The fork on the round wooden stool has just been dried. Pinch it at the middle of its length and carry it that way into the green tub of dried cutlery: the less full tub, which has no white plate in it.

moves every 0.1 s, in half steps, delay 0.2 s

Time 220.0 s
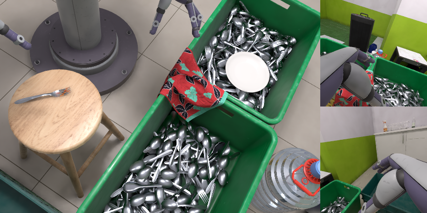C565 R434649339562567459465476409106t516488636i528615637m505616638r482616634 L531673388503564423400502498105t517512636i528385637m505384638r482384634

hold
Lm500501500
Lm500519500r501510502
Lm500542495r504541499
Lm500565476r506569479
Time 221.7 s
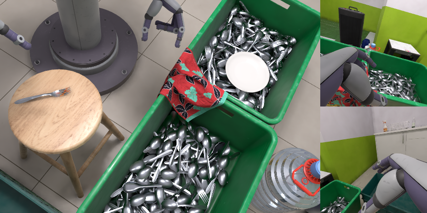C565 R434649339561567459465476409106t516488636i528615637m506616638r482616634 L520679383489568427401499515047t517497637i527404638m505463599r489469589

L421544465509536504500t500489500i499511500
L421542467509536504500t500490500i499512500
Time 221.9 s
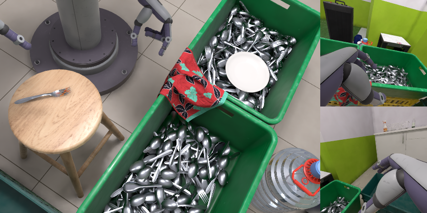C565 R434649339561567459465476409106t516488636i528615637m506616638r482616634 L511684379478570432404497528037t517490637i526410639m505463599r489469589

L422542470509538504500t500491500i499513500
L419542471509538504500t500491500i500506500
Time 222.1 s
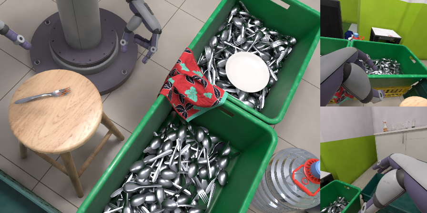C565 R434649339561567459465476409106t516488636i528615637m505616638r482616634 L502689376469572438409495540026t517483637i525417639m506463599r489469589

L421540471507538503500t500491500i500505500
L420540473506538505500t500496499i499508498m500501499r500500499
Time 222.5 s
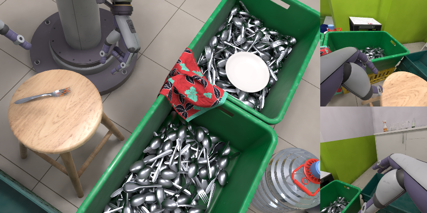C565 R434649339561567459465476409106t516488636i528615637m505616638r482616634 L483699370451574454424490564011t517473637i524427639m505463598r489469589

L435534480504532502500t501493499i500503499m500500499r500500499
L450524484504524502500t499505502i501489503m500499503r500499502
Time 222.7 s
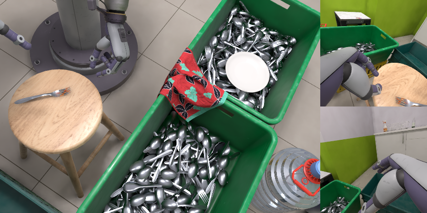C565 R434649339561567459465476409106t516488636i528615637m505616638r482616634 L474703368444574463434487574000t517467635i523439635m505465596r489470586

L466516492502516501500
L482508496502510501500t499504501
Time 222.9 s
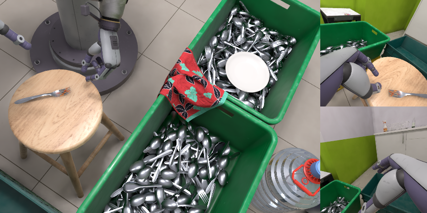C565 R434649339561567459465476409106t516488636i528615637m505616638r482616634 L467707366440574470443486581000t517466636i524434637m505464597r489470587

hold
L501500498500500500500
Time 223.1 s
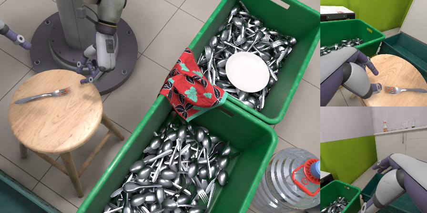C565 R434649339562567459465476409106t516488636i528615637m506616638r482616634 L464708366438574474447485583006t517469637i524430638m506464598r489469588

L500500500
hold
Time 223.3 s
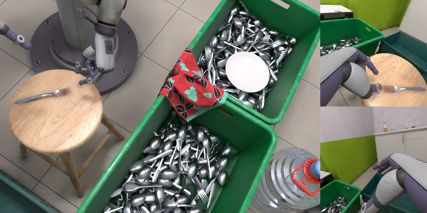C565 R434649339562567459465476409106t516488636i528615637m505616638r482616634 L464708366438574475448485584007t516470637i524429638m505464599r489469588

L493502497
L482504492
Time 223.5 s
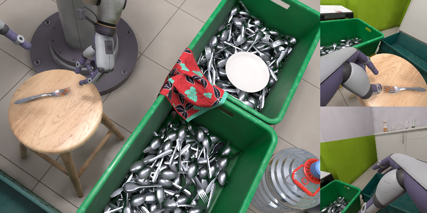C565 R434649339562567459465476409106t516488636i528615637m505616638r482616634 L464708366438574475447485584007t516470637i524429638m505464599r489469588

L461510485
L438518477
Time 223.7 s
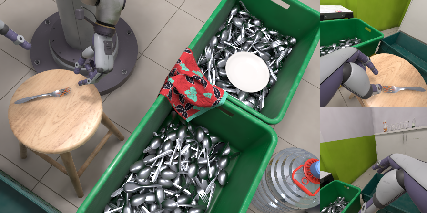C565 R434649339562567459465476409106t516488636i528615637m505616638r482616634 L463708365438574475447485584007t516470637i524429638m505464599r489469588

L427522472
L425524471
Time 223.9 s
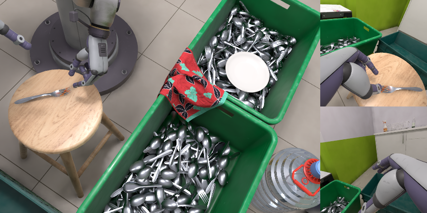C565 R434649339561567459465476409106t516488636i528615637m506616638r482616634 L458710363438574475447485584007t516470637i524428638m505464599r489469588

L431528474
L440530478500498500500
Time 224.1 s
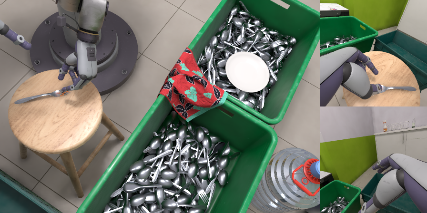C565 R434649339561567459465476409106t516488636i528615637m506616638r482616634 L449712360438574475447485584007t516470637i524428638m505464599r489469588

L455530482
L467532485
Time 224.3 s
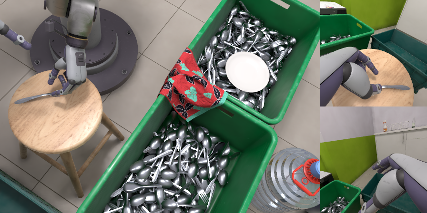C565 R434649339561567459465476409106t516488636i528615637m505616638r482616634 L442716357438574474447485583007t516470637i524428638m505464599r489469588

L478534490
L486530496
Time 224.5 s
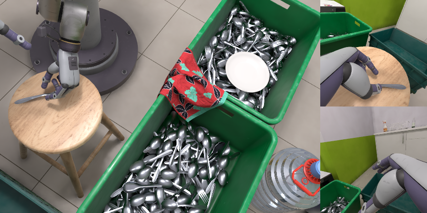C565 R434649339561567459465476409106t516488636i528615637m506616638r482616634 L438719355438574474447485583007t516470637i524428638m505464599r489469588

L495522498
L498514499
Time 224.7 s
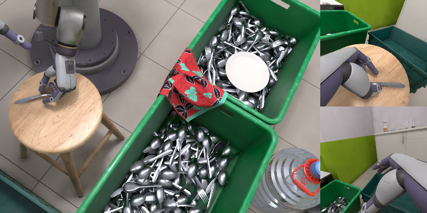C565 R434649339561567459465476409106t516488636i528615637m505616638r482616634 L436723354438574474447485583007t516470637i524428638m505464599r489469588

L500510500
hold
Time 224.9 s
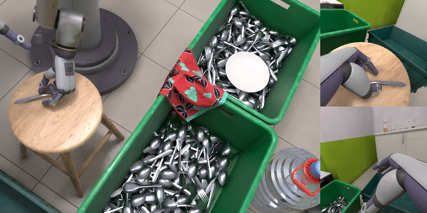C565 R434649339562567459465476409106t516488636i528615637m506616638r482616634 L435725354438574474447485583007t516470637i524428638m505464599r489469588

hold
Li500498500
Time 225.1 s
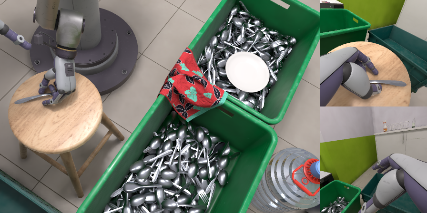C565 R434649339562567459465476409106t516488636i528615637m505616638r482616634 L435726354438574474446485583006t516470637i524430638m505464599r489469588

L499504502
L499508502i500497501
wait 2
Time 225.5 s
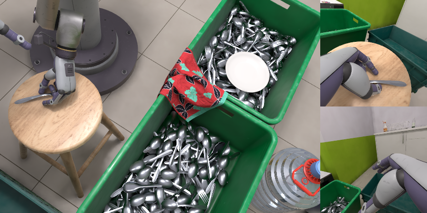C565 R434649339562567459465476409106t516488636i528615637m505616638r482616634 L435726354438574474446485583007t517470637i524430637m506464599r489469588

Lt500499500
Li501495501
L499506502t500496500i500500501
L499502502t500494500i500503501
L499496502
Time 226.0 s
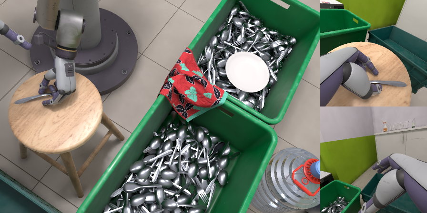C565 R434649339562567459465476409106t516488636i528615637m505616638r482616634 L435726354438574473446485583006t517470637i524430638m505464599r489469588

Lt500495500i500506500
Lt499495500i499507500
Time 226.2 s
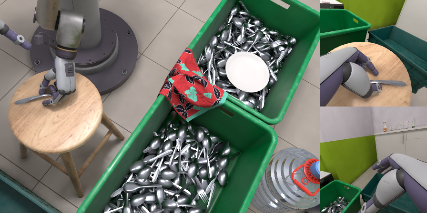C565 R434649339562567459465476409106t516488636i528615637m506616638r482616634 L435726354438574473446485583003t517467637i524431638m505464599r489469588

Lt499495500i499507500
L500498500t499495500i499507500
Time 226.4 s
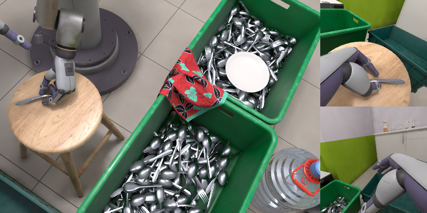C565 R434649339562567459465476409106t516488636i528615637m506616638r482616634 L435725354438574474446485583000t517464637i524434639m505464599r489469588

Lt500494499i500507499
Lt500493499
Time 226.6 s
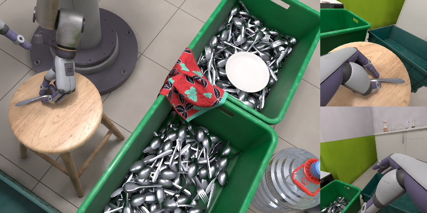C565 R434649339562567459465476409106t516488636i528615637m505616638r482616634 L435725354438574474447485583000t517463637i523438639m505463599r489469588

Lt500495499m500501499
Lt500492498i500506498m500502496r500501497
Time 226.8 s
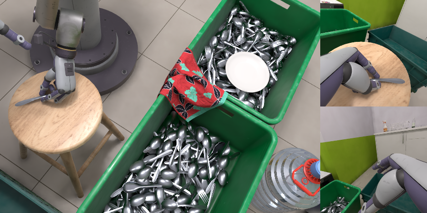C565 R434649339562567459465476409106t516488636i528615637m506616638r482616634 L435725354438574474447485583000t517462638i523442639m505463599r489469588

Lm500502495r500502495
Li500507498m500502495
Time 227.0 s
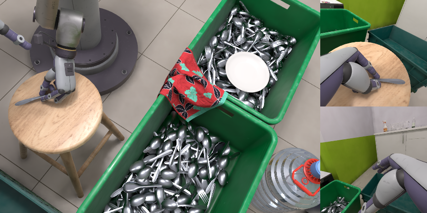C565 R434649339562567459465476409106t516488636i528615637m506616638r482616634 L435725354438574474447485583000t517462638i523442639m505463599r489469588

Lm500502495r500501495
Lm500502495r500501495
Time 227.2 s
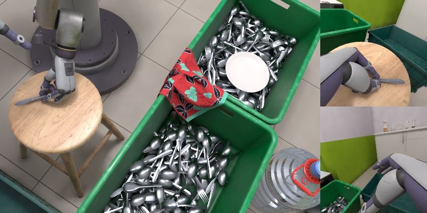C565 R434649339562567459465476409106t516488636i528615637m505616638r482616634 L435725354438574474447485583000t517461638i523443639m505463598r489470586

hold
Lm500502495r500500496
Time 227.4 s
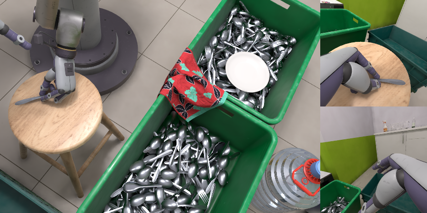C565 R434649339562567459465476409106t516488636i528615637m505616638r482616634 L435725354438574474447485583000t517461638i523443639m505463596r489471583

hold
L500492500m500502495
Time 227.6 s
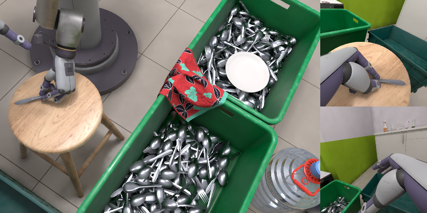C565 R434649339562567459465476409106t516488636i528615637m506616638r482616634 L435725354438574474447485583000t517462638i523444639m505464595r489472579

L502482501
L504466500m500502495
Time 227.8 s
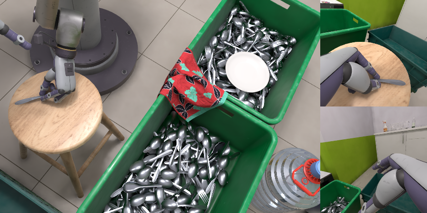C565 R434649339562567459465476409106t516488636i528615637m506616638r482616634 L435725354438574474447485583000t517462638i523444639m505464593r489471577

L511454500
L522444501
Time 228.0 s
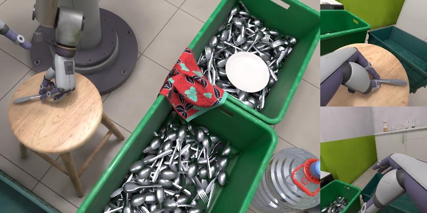C565 R434649339562567459465476409106t516488636i528615637m506616638r482616634 L435722354438574474447485583000t516462638i523444638m505465592r489471577

L530444500i500505498m500502496
L529460500
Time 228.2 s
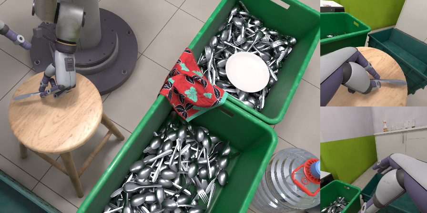C565 R434649339562567459465476409106t516488636i528615637m506616638r482616634 L437717354438574474446485583000t516462638i523444638m506465591r489471577

L524478500
L513490501
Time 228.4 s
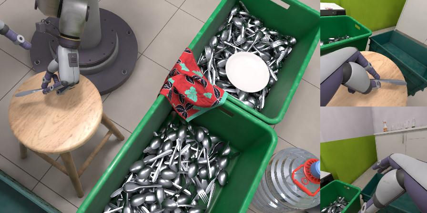C565 R434649339562567459465476409106t516488636i528615637m505616638r482616634 L440711354438574474446485583000t516462638i523444639m505466590r489471577

hold
hold
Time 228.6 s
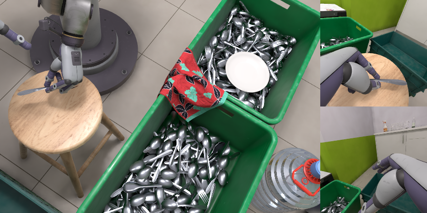C565 R434649339562567459465476409106t516488636i528615637m505616638r482616634 L443709354438574474446485583000t516462638i523444639m505466589r489471577

hold
L517504492
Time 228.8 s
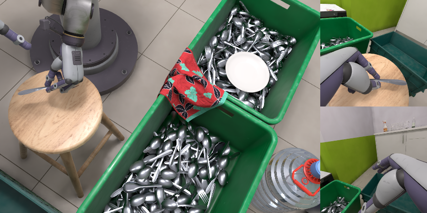C565 R434649339562567459465476409106t516488636i528615637m506616638r482616634 L443709354438574474447485583000t516462638i523444639m506466589r489471577

L538506484502500501500
L565506472504500502500
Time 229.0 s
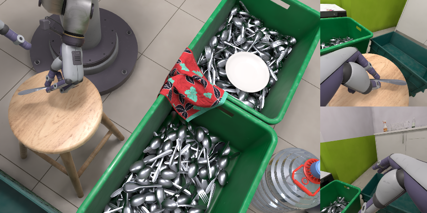C565 R434649339562567459465476409106t516488636i528615637m506616638r482616634 L443709354438574474447485583000t516462638i523444639m506466588r489471577

L587506462504498502500
L596504455503496503500
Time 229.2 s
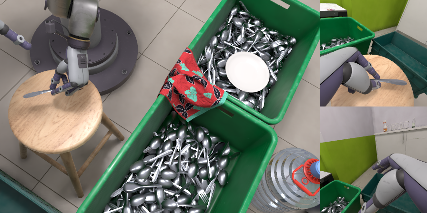C565 R434649339562567459465476409106t516488636i528615637m506616638r482616634 L448710352438574475447484583000t516462638i523444639m506466588r489471577

L599502454503496503500
L602498453504496502500
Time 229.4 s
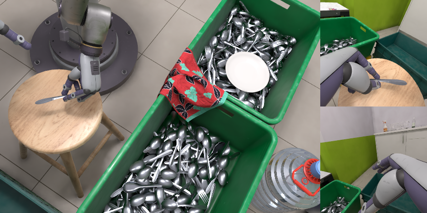C565 R434649339562567459465476409106t516488636i528615637m506616638r482616634 L458710348438574475446482582000t516462638i523444639m506467588r489471577

L603496456502496501500
L605496457502494501500
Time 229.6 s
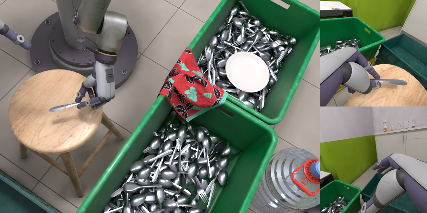C565 R434649339562567459465476409106t516488636i528615637m506616638r482616634 L469710342437574475445480581000t516462638i523444639m505467588r489471577

L601496460502494501500
L605496461500494500500
